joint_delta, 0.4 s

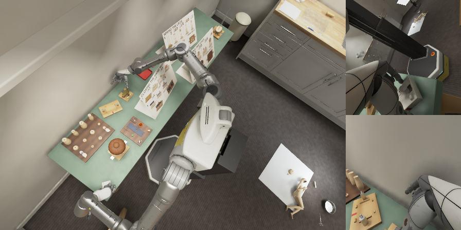R joints 62 52 -87 83 111 -13 16, 706 -174 867, -16 59 -80, 97 26 0, 74, tips 9 -10 133, 17 112 134, 6 47 81, -11 43 72. L joints -6 57 -6 94 98 -92 -137, 358 479 777, 25 -27 -93, 68 73 -3, 50, tips 11 -6 134, 16 -96 136, 7 -47 80, -11 -44 71. Torso joints 808. Base. Camera 214 351 2151, 2 -39 -92, -86 -48 19

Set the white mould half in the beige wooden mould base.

R500500500500500500500499t500500500m500500501r500500500 L500500500500500500500482t503486501i500512500m500500500r500500500 B500500500
